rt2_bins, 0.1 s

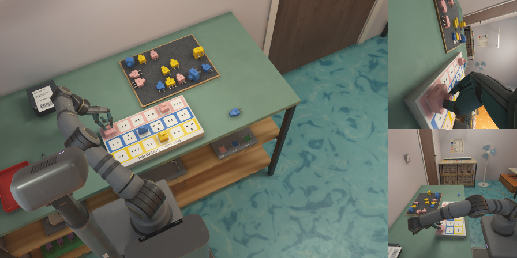R 476 15 70, -55 -4 -83, 2 -100 3, 2, tips 12 28 104, 13 52 106, 5 34 54. Base. Camera -441 36 1415, 48 -20 -85, -43 -90 -3

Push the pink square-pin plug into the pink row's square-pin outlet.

0 127 129 129 128 128 128 255 128 128 128 128 128 128 128 128 128 128 128 128
